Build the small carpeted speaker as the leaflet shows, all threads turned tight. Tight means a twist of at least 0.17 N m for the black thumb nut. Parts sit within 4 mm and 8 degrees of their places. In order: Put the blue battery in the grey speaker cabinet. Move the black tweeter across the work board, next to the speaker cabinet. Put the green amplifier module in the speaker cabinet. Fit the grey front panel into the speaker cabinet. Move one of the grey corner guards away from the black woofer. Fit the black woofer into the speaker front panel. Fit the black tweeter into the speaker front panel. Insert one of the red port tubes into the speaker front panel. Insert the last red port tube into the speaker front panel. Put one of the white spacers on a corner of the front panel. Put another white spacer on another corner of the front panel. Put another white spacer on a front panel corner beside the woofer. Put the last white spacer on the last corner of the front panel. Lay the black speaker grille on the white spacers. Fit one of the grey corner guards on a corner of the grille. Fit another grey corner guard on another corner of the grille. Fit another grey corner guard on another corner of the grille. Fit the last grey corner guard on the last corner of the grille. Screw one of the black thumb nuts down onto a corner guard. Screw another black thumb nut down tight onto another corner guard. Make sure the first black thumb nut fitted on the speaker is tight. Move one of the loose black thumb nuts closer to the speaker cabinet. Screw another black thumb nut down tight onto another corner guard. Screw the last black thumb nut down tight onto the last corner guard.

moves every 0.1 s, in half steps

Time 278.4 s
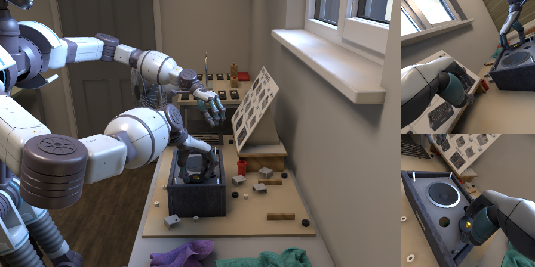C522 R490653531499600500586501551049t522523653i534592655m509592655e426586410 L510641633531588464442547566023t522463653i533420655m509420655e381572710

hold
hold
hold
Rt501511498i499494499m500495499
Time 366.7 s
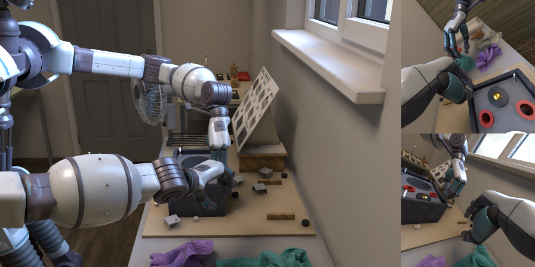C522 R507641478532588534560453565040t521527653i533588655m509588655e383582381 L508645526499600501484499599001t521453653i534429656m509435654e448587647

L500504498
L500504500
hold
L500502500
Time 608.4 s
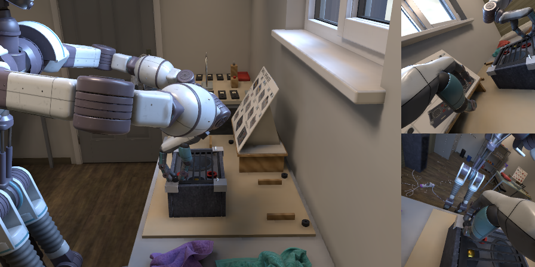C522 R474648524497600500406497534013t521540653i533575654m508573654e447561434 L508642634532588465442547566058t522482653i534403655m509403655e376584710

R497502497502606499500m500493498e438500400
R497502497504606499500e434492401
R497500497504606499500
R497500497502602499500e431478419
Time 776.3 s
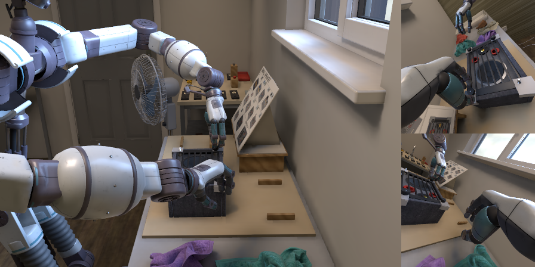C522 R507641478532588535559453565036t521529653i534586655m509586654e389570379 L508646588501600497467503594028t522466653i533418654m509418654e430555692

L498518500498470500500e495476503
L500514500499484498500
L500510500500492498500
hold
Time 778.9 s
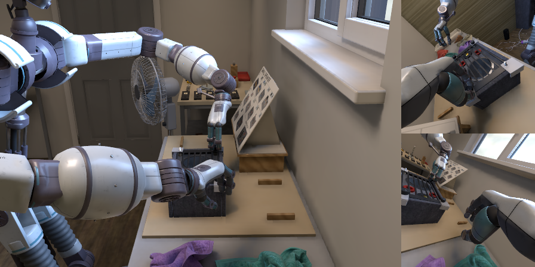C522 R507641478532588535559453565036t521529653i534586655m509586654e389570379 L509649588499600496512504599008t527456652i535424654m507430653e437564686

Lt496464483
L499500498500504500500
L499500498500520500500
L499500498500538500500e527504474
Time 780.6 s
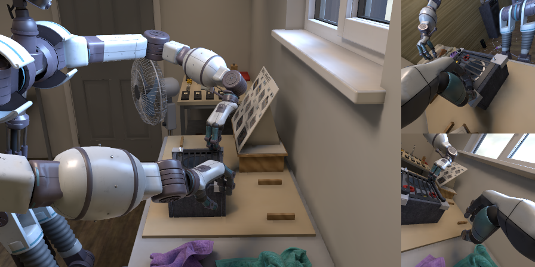C522 R507641478532588535560453565036t521529653i534586655m509586654e389570379 L510649587498600496545504589011t532458652i534421655m508432653e445566678

Lt498500500i500499500m500498500
Lt498502500i500497500m500496500
Lt495507500i500493499m501488500
Lt491513500i500491499m501480501
Lt489514501i500494500m502479502
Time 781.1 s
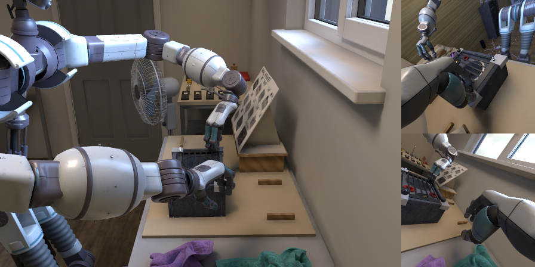C522 R507641478532588535559453565036t521529653i534586655m509586654e389570379 L509649587497600496545504589026t527464652i534414654m508420653e445566678

L500500502t490513500i500498500m501489501
Lt495505501i500502501m500500501
Lt500499500i500502500m500504500
L502498500t503496500m500504500
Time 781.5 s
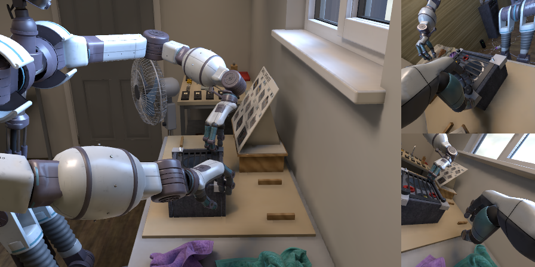C522 R507641478532588535559453565036t521529653i534586655m509586654e389570379 L509649588498600497545504589042t519475653i534413655m509412654e444566678

Lt503495500m500502500
L500494500
L500490500
L500480500
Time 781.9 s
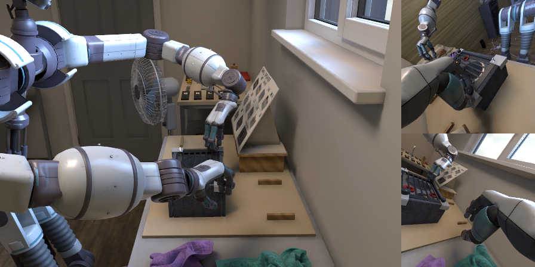C522 R507641478532588535559453565036t521529653i534586655m509586654e389570379 L509648587498600497545504589036t522470653i534414654m509414654e444566679

L500470500t500501500e498480501
L500462500
L500464500
L500478500
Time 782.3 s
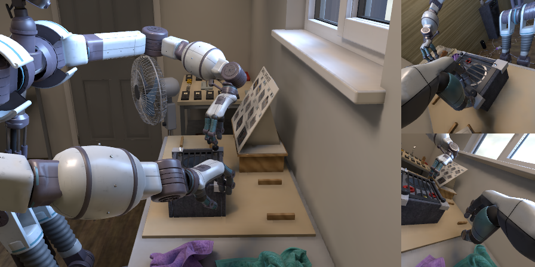C522 R507641478532588535559453565036t521529653i534586655m509586654e389570379 L509640588498600497545504589036t522470653i534414654m509414654e444562679

L500488500
L500494500
hold
hold
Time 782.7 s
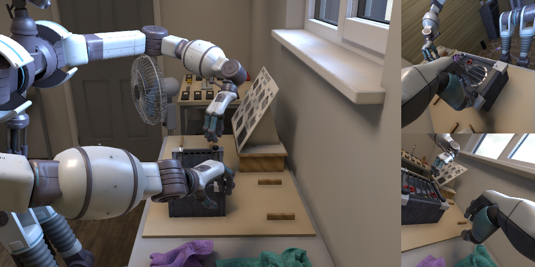C522 R507641478532588535559453565036t521529653i534586655m509586654e389570379 L509639588498600497545504589036t522471653i534414654m509414654e444561679

L477510519500492500500t500502500i500499500m500498500
L454520542500482500500e447500555
L441528570500472500500t500501500e419500577
L443532589499462498500e401504585
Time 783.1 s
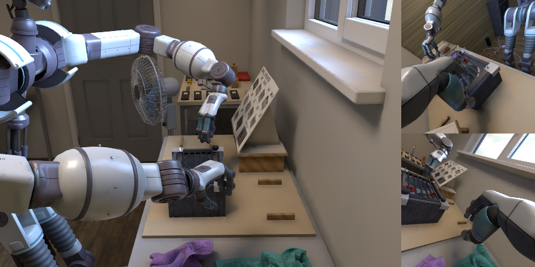C522 R507641478532588535559453565036t521529653i534586655m509586654e389570379 L500643598499600497531503595039t521472653i534413654m509412654e434561689

L454538602498454500500e389508584
L471544608498450500500e391512574
L496548606498448500500e405512557
L516556603500448500500e426514539
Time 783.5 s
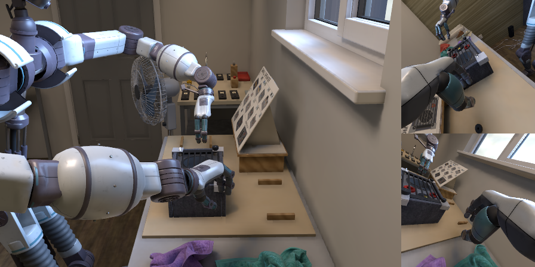C522 R507641478532588535559453565036t521529653i534586655m509586654e389570379 L495653620500600496494504600039t521472653i534413654m509412654e412564704

L536554594500454500500e455512522
L546556581500460500500e479514509
L546550557500472498500e500514500
L536534536500484498500
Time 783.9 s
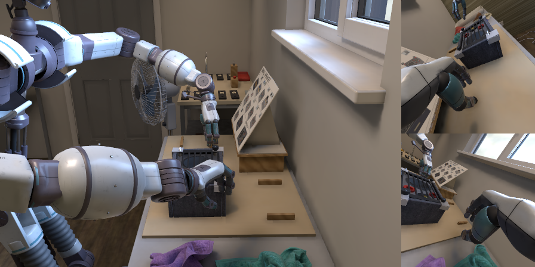C522 R507641478532588535559453565036t521529653i534586655m509586654e389570379 L504664635501600496469505595039t521472653i534413654m509412654e406567707

L523518516500492498500
L511506505
hold
hold
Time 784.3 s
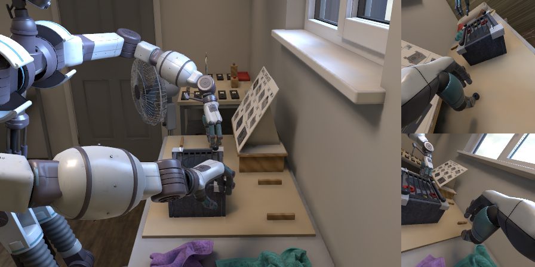C522 R507641478532588535559453565036t521529653i534586655m509586654e389570379 L506665637502600496467505594039t521472653i534413654m509412654e407568707

L500502500
hold
hold
hold
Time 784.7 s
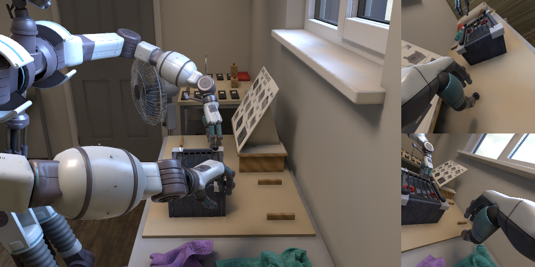C522 R507641478532588535559453565036t521529653i534586655m509586654e389570379 L506665637502600496467504594039t521472653i534413654m509412654e407568707

L502520500
L504540501
L502554499
L502552499
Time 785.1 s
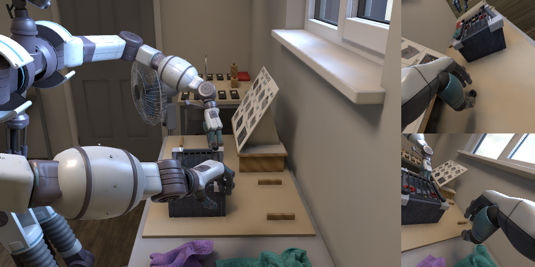C522 R507641478532588535559453565036t521529653i534586655m509586654e389570379 L507674637502600496467504594039t521472653i534413654m509412654e409571705

L502546499e517514490
L500536498
L500520500
hold
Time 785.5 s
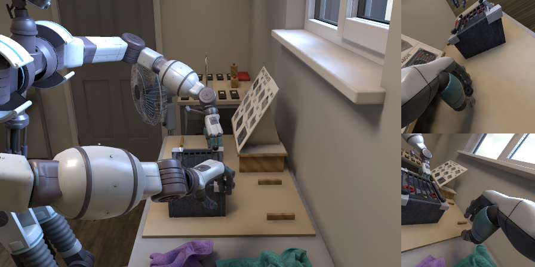C522 R507641478532588535559453565036t521529653i534586655m509586654e389570379 L507680637502600496467504594039t521472653i534413654m509412654e412573704

hold
hold
L500502498t500499500i500501500m500502500
L500498498t500496500i500505500m500505500
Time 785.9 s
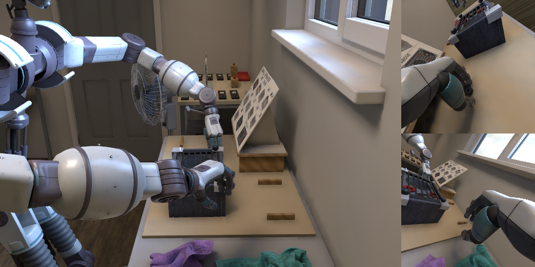C522 R507641478532588535559453565036t521529653i534586655m509586654e389570379 L507680637502600497467504594039t521472653i534413654m509413654e412573704

hold
L500498500t500496500i500505500m500505500
Lt500497500i500505500m500505500
Lt500497500i500505500m500505500
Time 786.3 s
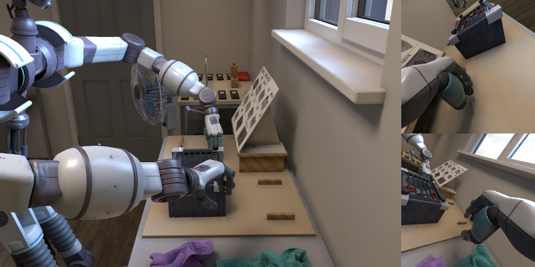C522 R507641478532588535559453565036t521529653i534586655m509586654e389570379 L507679637502600496467504594027t521467653i534420655m509420654e412573704

Lt500497500i500505500m500505500
Lt500496500i500505500m500505500
Lt500496500i500505500m500505500
Lt500496500i500505500m500505500
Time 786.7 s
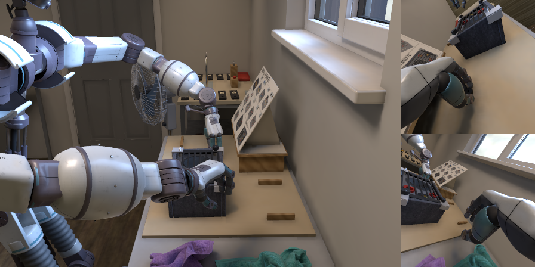C522 R507641478532588535559453565036t521529653i534586655m509586654e389570379 L507679637502600496467504594018t521464653i534426655m509425655e412573704

Lt500501500i499501500m500501500
Lt500496499i499501499m500501499
L500496500t501491498i499503499m500503498
L498472500t501487497i499505498m499505498
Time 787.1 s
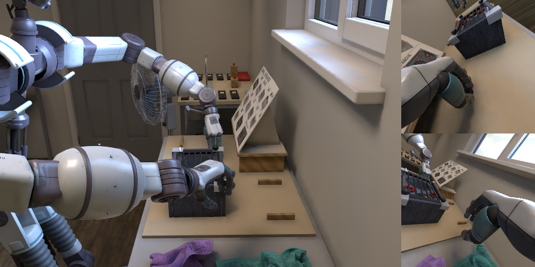C522 R507641478532588535559453565036t521529653i534586655m509586654e389570379 L507678637502600496467504594016t522463653i534426655m509426654e411573704

L497444495t501489497
L486424480t500489497i499507498m499506498
L471418458m500506498e478460513
L459420440
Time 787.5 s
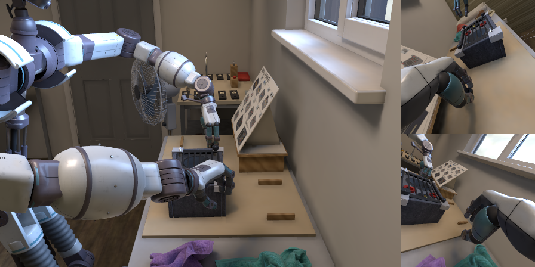C522 R507641478532588535559453565036t521529653i534586655m509586654e389570379 L503663631502600496467504594014t522461653i534427654m508426654e407567707

L453424431
L447436425
L447436423500498502500
L446440421e493474504
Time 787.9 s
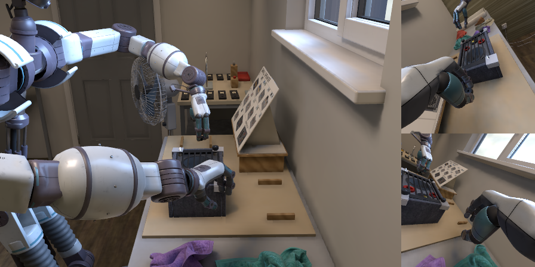C522 R507641478532588535559453565036t521529653i534586655m509586654e389570379 L492648615502600497466504594014t522461653i534427654m509426654e403561709

L442446418500500500500e500474500
L441452415e504478499
L441458413e512482495
L444474418e521488491
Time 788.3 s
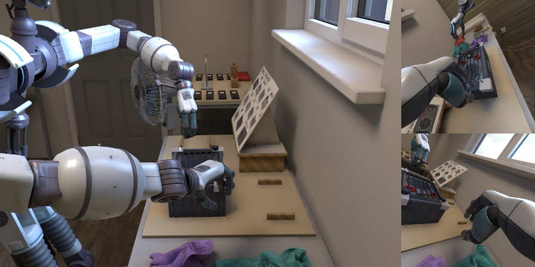C522 R507641478532588535559453565036t521529653i534586655m509586654e389570379 L480639597502600497466503594014t522461653i534427654m509426654e404557708

L452488426e523494491
L466514453e521500491
L483528475
L496524493
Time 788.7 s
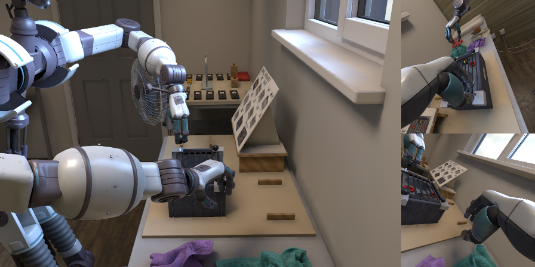C522 R507641478532588535559453565036t521529653i534586655m509586654e389570379 L474642587502600497466503594014t522461653i534427654m509426654e409556706

L498514500498498500500
hold
hold
Lt498490498i499505499
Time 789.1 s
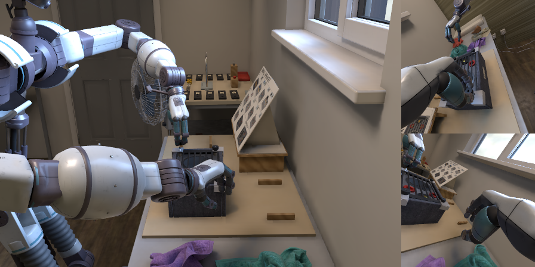C522 R507641478532588535559453565036t521529653i534586655m509586654e389570379 L474643588502600496465504594014t522461653i534427654m509426654e409557706

hold
hold
L496504499
L494508500t499493498i499503499m500504498
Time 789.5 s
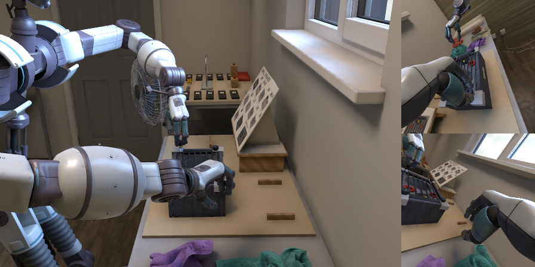C522 R507641478532588535559453565036t521529653i534586655m509586654e389570379 L473643587502600496465504594014t521462653i534428655m509426655e409557706

L496508499
L500506498
L503504497
L502504499
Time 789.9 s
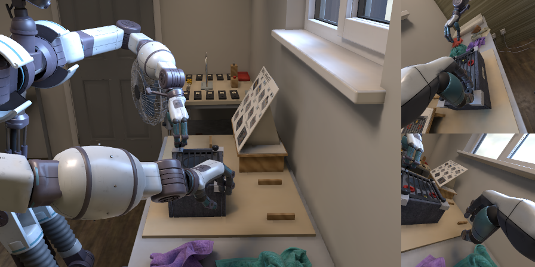C522 R507641478532588535559453565036t521529653i534586655m509586654e389570379 L473645587502600496465504594015t521462653i534428655m509426654e409557706

L502504499
L502504499
L500504498
L500504500
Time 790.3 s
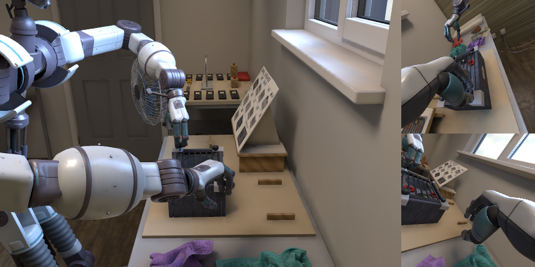C522 R507641478532588535559453565036t521529653i534586655m509586654e389570379 L473645587502600496465504594015t521462653i534428655m509426654e410558706

L500504500t500491498
L502502500
hold
hold
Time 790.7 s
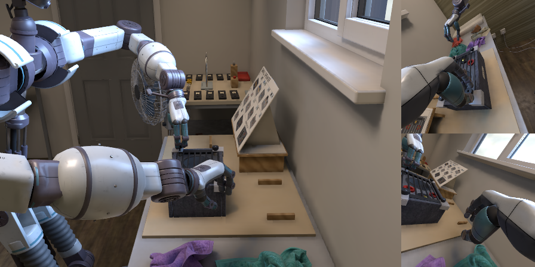C522 R507641478532588535559453565036t521529653i534586655m509586654e389570379 L474646587502600496465504594015t521462653i534427655m509426654e410558705

L500504500
L500510500
L500512500
L500510500
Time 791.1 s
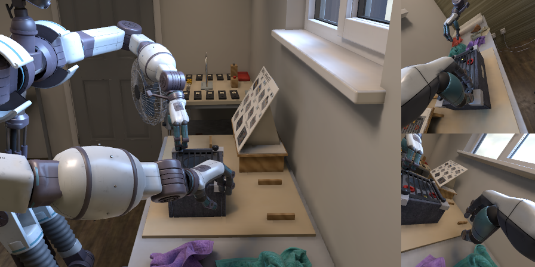C522 R507641478532588535559453565036t521529653i534586655m509586654e389570379 L474647587502600496465504594014t521462653i534427655m509426654e410558705

L500506500
L500504500500502500500
L500504500500512500500
L500506502500524502500t500491497i499504498m500505498
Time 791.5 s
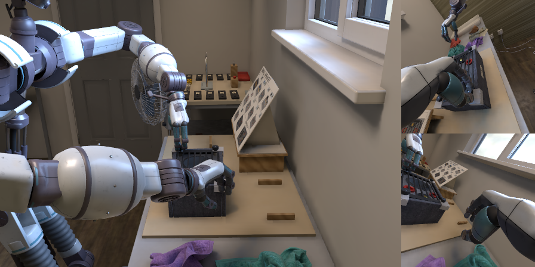C522 R507641478532588535559453565036t521529653i534586655m509586654e389570379 L474648587502600496471504596014t521462653i534427655m509426654e411559705

L500506502500536502500t500490497i499505498m500506498
L501506502500546500500e526506486
L501506502500558500500
L500504500500572502500
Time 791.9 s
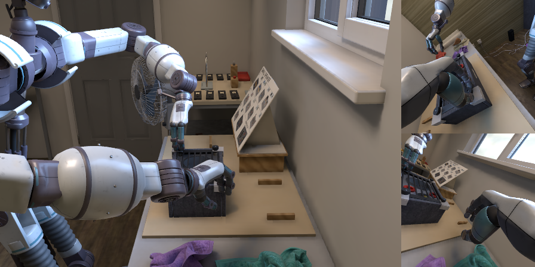C522 R507641478532588535559453565036t521529653i534586655m509586654e389570379 L474648587501600495507505600014t521461653i534427654m509426654e416560702

L502504500501588502500e574516452
L502506500501602502500
L502506500501612502500e597508423
L502504500501614502500
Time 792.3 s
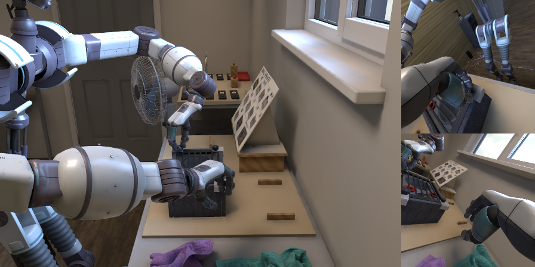C522 R507641478532588535559453565036t521529653i534586655m509586654e389570379 L474648587497600495573505569014t521461653i534427654m509426654e432563691

L502504500504616501500e595496406
L500504500504616501500e590492405
L500504500504616501500e578488408
L500504500504616501500e567488414
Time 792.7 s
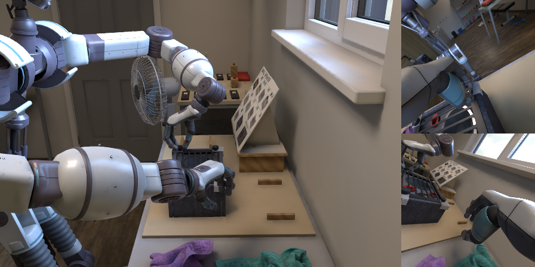C522 R507641478532588535559453565036t521529653i534586655m509586654e389570379 L474648587495600499600505492014t521461653i534428654m509427654e449562673

L500504500504616501500e555484421
L500504500504614501500e544476431
L500504500502604499500e536450439
L500504500502588499500e526448453
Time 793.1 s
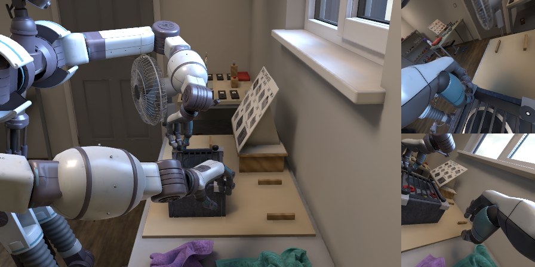C522 R507641478532588535559453565036t521529653i534586655m509586654e389570379 L474648587496600502566504425014t521462653i534428654m509427654e458556659

L500502502502556500500
L500502502502526500500
hold
hold
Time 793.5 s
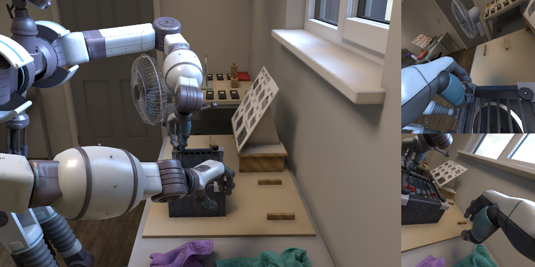C522 R507641478532588535559453565036t521529653i534586655m509586654e389570379 L474648587497600503551505414014t522462653i534428654m509427654e460552656

hold
L500504500t499491498i500503499m500503499
L500506500t499497499i500501499m500501499
L500504498499498498500t500501500i499500500m500499500
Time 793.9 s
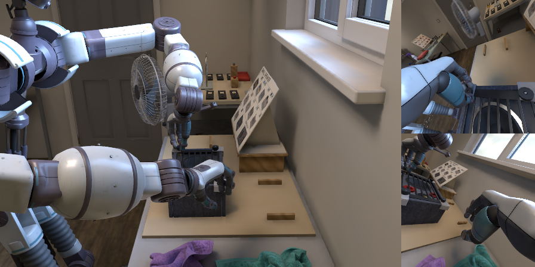C522 R507641478532588535559453565036t521529653i534586655m509586654e389570379 L474648587497600504551505414015t521462653i534427654m509427654e460552655

L501502496499496498500i499499500
L501496496t500501500
L500492498500490500500t500501500i500499500m500499500
L500484498500464500500t500503500i500498500m500498500
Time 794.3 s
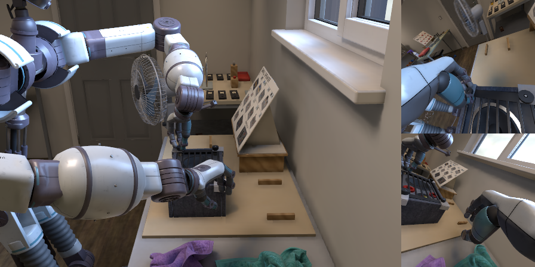C522 R507641478532588535559453565036t521529653i534586655m509586654e389570379 L474647586498600503557504418019t521463653i534425655m509424655e460552656

L502482500500436500500t500505500i500494499m500494499e488502522
L501488502500412500500t500503500i500492499m500493499e481506534
L501498504500396500500i500494500m500495500e471516550
L501500504498388500500i500498501e459520564
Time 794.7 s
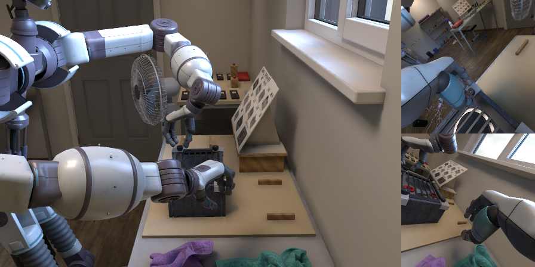C522 R507641478532588535559453565036t521529653i534586655m509586654e389570379 L474645586497600502595503470029t521467653i534417654m509418654e456554663

L501500504498388500500
L499500506498388501500e436514585
L497502505498388501500
L499500504498388500500e416504590
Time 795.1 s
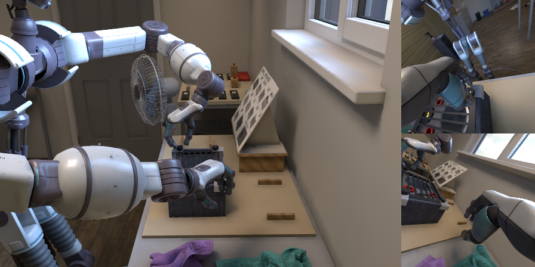C522 R507641478532588535559453565036t521529653i534586655m509586654e389570379 L474645587497600500587503549029t521467653i534418655m509417654e444557679

L497500503498388500500
L497498503497388497500e402494587
L495502505497390497500
L495500503497400497500e412486565
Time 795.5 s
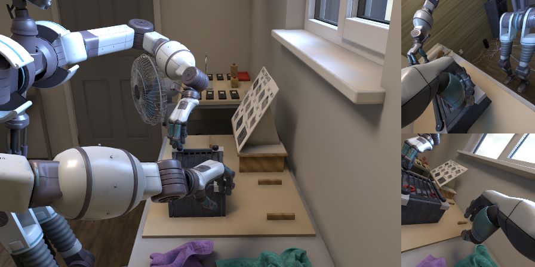C522 R507641478532588535559453565036t521529653i534586655m509586654e389570379 L474645588498600499525502597029t521467653i534418655m509417654e426556696

L496496501497414497500
L498498500497430497500
L498500500496446499500e462482521
L498500500498456500500
